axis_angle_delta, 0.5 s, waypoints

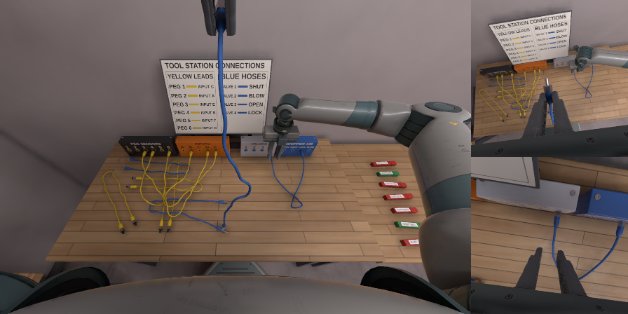R 584 -173 118, 0 0 -100, 0 -100 0, 30. L 381 16 648, 42 0 -91, -1 -100 0, 12. Base. Head 0 52. Camera 130 -2 701, 61 0 -79, 0 -100 0

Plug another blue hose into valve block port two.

right position: 0.0 0.1 0.0; rotation: -1.00 -0.02 -0.01 0.1
left position: 0.0 0.1 0.0; rotation: 0.76 0.65 -0.02 0.1; gripper: 0.0
base: 0.0 0.0 0.0
